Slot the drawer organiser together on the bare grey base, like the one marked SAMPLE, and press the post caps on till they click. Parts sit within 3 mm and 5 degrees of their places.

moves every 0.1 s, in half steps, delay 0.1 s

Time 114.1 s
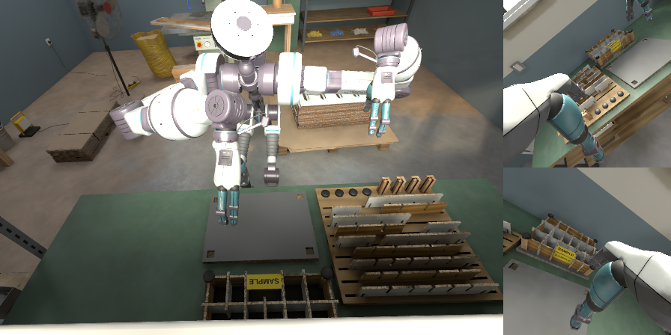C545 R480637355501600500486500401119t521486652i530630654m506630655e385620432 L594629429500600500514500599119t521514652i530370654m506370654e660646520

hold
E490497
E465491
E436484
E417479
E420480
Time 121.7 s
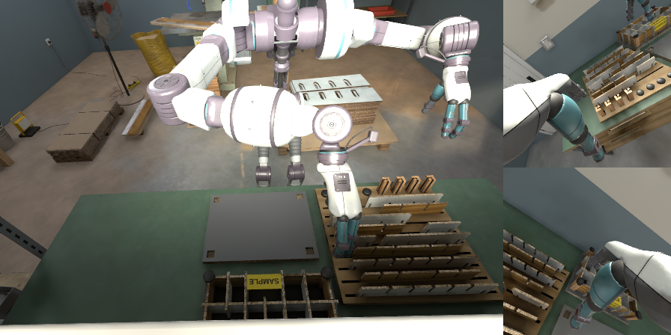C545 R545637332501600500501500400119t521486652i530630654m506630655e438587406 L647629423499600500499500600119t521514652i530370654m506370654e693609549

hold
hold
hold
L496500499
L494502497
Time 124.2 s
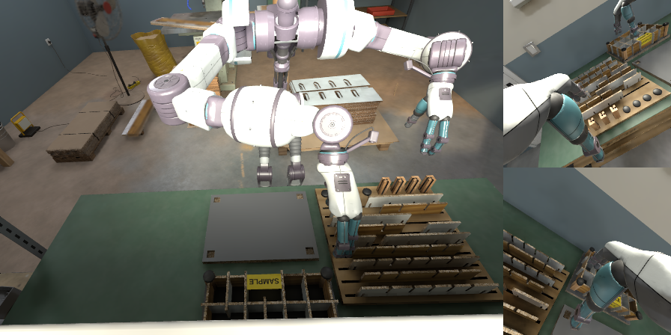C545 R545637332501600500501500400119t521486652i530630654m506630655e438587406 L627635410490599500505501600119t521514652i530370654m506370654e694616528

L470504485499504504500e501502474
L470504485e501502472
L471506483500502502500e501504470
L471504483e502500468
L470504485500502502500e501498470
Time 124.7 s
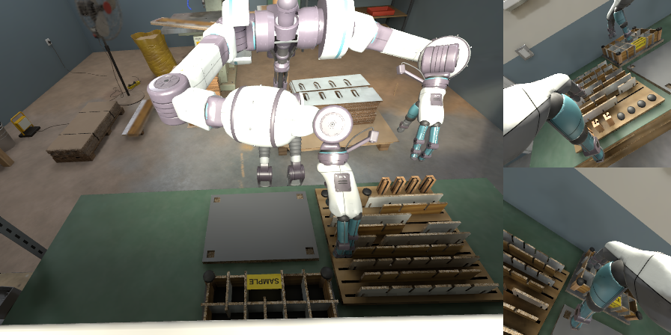C545 R545637332501600500501500400119t521486652i530630654m506630655e438587406 L618637406488599500508501600119t521514652i530370654m506370654e695615520

L472504487500504502500e499498471
L472504487e501496472
L474502487500502500500e501494472
L476504488500502500500e501492472
L478504486498502500500e500492476
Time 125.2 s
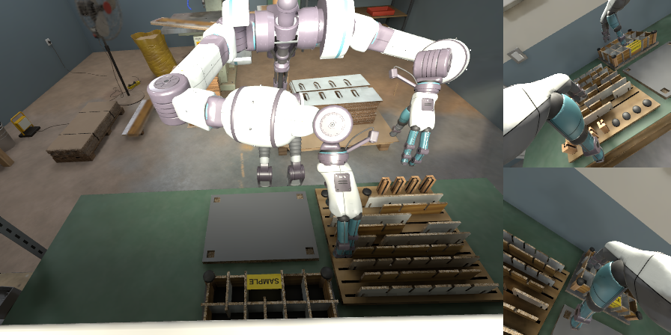C545 R545637332501600500501500400119t521486652i530630654m506630655e438587406 L611638403488599500511501599119t521514652i530370654m506370654e695613511

L478506488500502500500e501490474
L477502490500502500500e502484476
L481504491e502484478
L483502491498500498500e504480480
L485504491e502480480
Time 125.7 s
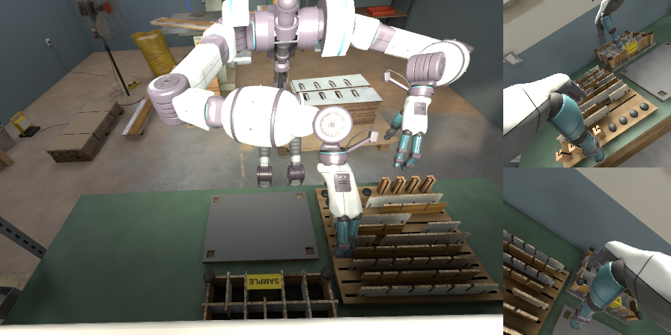C545 R545637332501600500501500400119t521486652i530630654m506630655e438587406 L606639400488599500512501599119t521514652i530370654m506370654e695610506

L487504492500500498500e503480482
L489506494e501482482
L491504492500500498500e503480484
L493504493e502478486
L495504495500500498500e502478488
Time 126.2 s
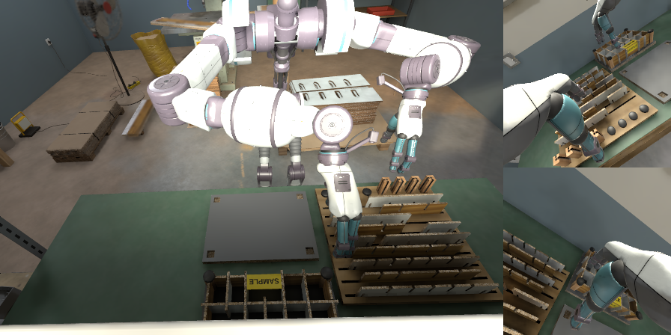C545 R545637332501600500501500400119t521486652i530630654m506630655e438587406 L603640398491600500512501599119t521514652i530370654m506370654e696604500

L496504497501498496500e502480488
L499502496e502478490
L499504496500498498500e503478492
L501506496500498498500e503482494
L503504496498498498500e499482494
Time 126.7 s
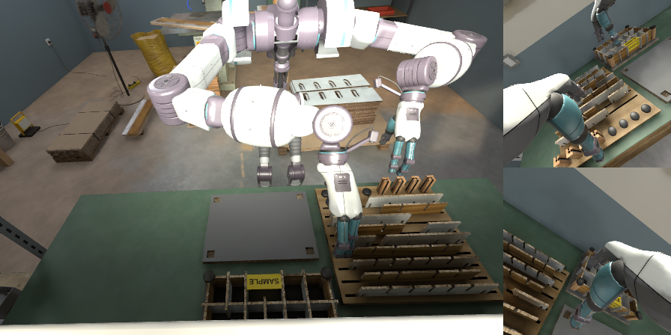C545 R545637332501600500501500400119t521486652i530630654m506630655e438587406 L602642397493600501510500599119t521514652i530370654m506370654e696600498

L503504496498498498500e501482496
L504504499500496498500e501484496
L506504499500496498500e501482496
L506504499500498498500e502480498
L504504499500498498500e502484498
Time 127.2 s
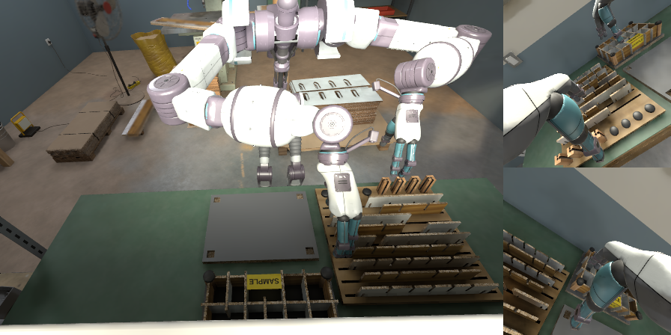C545 R545637332501600500501500400119t521486652i530630654m506630655e438587406 L603643396495600500507500600119t521514652i530370654m506370654e697595496

L506504499500496498500e500488498
L506504499e500490500
L506504499500498498500e502488500
L508504499498498498500e502484502
L508504499498496498500e502488502
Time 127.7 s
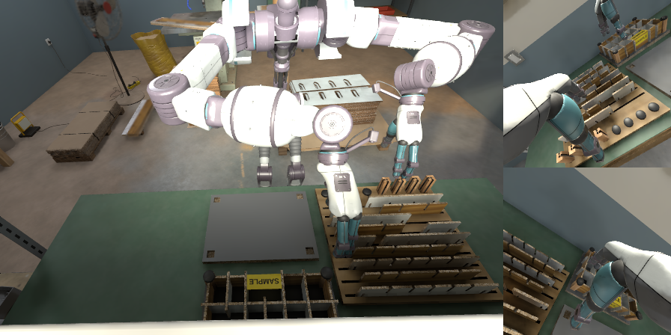C545 R545637332501600500501500400119t521486652i530630654m506630655e438587406 L605644396497600501505500600119t521514652i530370654m506370654e697591496

L506502499e500492500
L506502501500498498500e500492500
L506504501e500494500
L506502499500498500500e500492502
Le500494500
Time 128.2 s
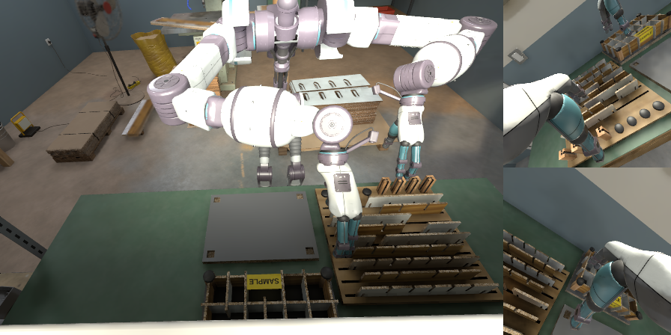C545 R545637332501600500501500400119t521486652i530630654m506630655e438588406 L607645396499600500502500600119t521514652i530370654m506370654e697589497

L504500501500498500500
L504502501
L504500499500498498500
L504502501
L502502500500498500500
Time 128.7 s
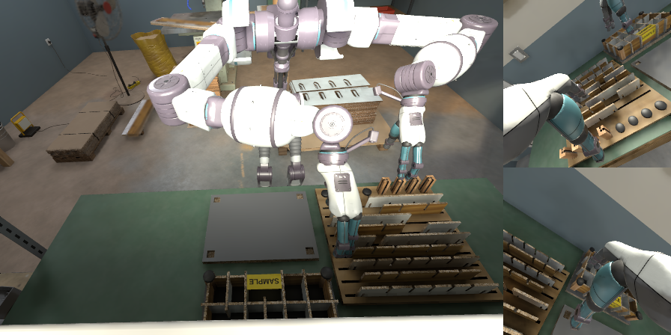C545 R545637332501600500501500400119t521486652i530630654m506630655e438587406 L608645396499600500501500600119t521514652i530370654m506370654e697588497

L502500500
hold
hold
hold
R479500506 L500514500t500497501i500503501m500503500
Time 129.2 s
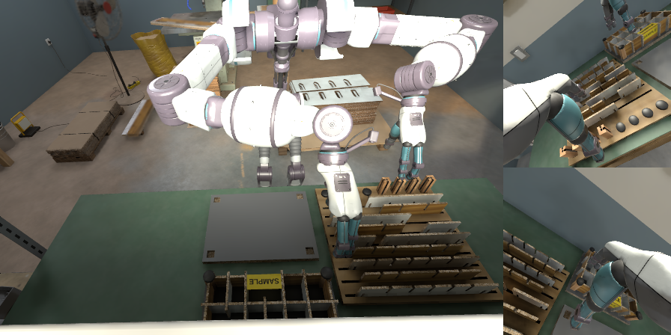C545 R545637332501600500501500400119t521486652i530630654m506630655e438588406 L609646396499600500500500600119t521514652i530370654m506370654e697588497

R455500512 L500528500t500494501i500507501m500507500
R430502518500496500500e430500526 L498544500t500490501i500510501m500510500e499504496
R413502523500492500500e412498535 L496556499t500489500i500510500m500511500e499506496
R402504525500488498500e401502545 L496558499t500490500i500509500m500511500
R398506526502484498500e397504553 L498554502t500490500i500510500m500511500
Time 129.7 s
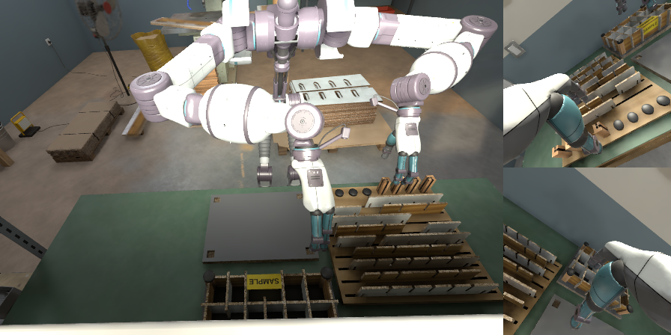C545 R529638337501600499505499400119t521486652i530630654m506630655e424587411 L608656396499600500500500600098t522502653i530383655m506382654e697589497

R398502526502482500500e400500557 L500540500t500490500i500510500m500511500
R398502526502482500500e406500562 L502528500t500489500i500510500m500511500
R398504526502484500500e409500567 L502516502t500488500i500510500m500511500
R398502525500484500500e412498572 Lt500489500i500511500m500511500
R398504526502482500500e418498575 Lt500490500i500511500m500511500
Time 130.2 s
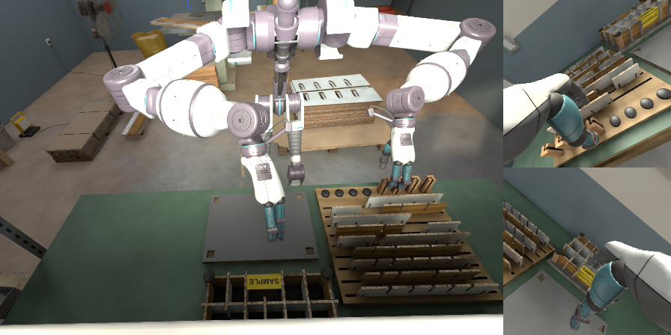C545 R498639345501600499523499403119t521486652i530630654m506630655e393588432 L609664396499600500500500600062t522484653i530400655m506401655e697592496

R398504526502482500500e424496576 Lt500491500i500511500m500511500
R398502526502482498500e427496580 Lt500491500m500510500
R398504526502482498500e433496581 Lt500491500i500506500m500505500
R396502524500484500500e441494579 Lt500499500m500501500
R398504526500484500500e448494578 Lt501487497i500513497m500506498
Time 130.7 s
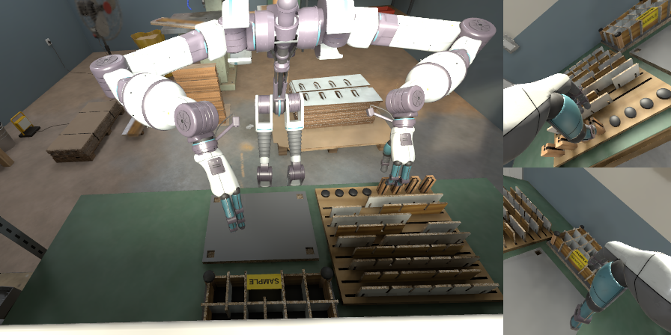C545 R473639352501600500538499407119t521486652i530630654m506630655e377587450 L608664396499600500500500600038t522472653i530412655m506413654e697591496

R398502526502482500500 Lt500499500i500502500m500502500
R398500526502482500500 Lt500497500i500502500m500501500
R398504525502484500500 Lt499504501i500495501
R396504524500484500500
R398504526500482500500
